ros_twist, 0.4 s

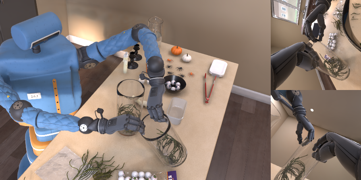R 632 336 222, 32 83 -45, 37 33 87, 3, tips 17 38 123, 25 58 124, 6 56 125, -15 69 121. L 617 435 242, 38 39 -84, -68 73 3, 0, tips 17 -42 123, 25 -61 123, 6 -58 125, -14 -67 121. Camera 1324 -18 1087, -69 32 -65, 36 93 7

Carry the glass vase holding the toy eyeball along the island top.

right_twist: {linear: {x: -0.001, y: -0.009, z: 0.012}, angular: {x: 0.00, y: 0.00, z: 0.00}}
right_gripper: {position: 0.009}
right_thumb: {thumb_x: 0.000, thumb_y: -0.014, thumb_z: 0.001}
right_index: {index_x: 0.001, index_y: 0.014, index_z: 0.001}
right_middle: {middle_x: 0.000, middle_y: 0.013, middle_z: 0.002}
right_ring: {ring_x: 0.000, ring_y: 0.014, ring_z: 0.000}
left_twist: {linear: {x: 0.000, y: 0.000, z: -0.005}, angular: {x: 0.00, y: 0.00, z: 0.00}}
left_gripper: {position: 0.000}
left_thumb: {thumb_x: 0.000, thumb_y: 0.000, thumb_z: 0.000}
left_index: {index_x: 0.000, index_y: 0.000, index_z: 0.000}
left_middle: {middle_x: 0.000, middle_y: 0.000, middle_z: 0.000}
left_ring: {ring_x: 0.000, ring_y: 0.000, ring_z: 0.000}
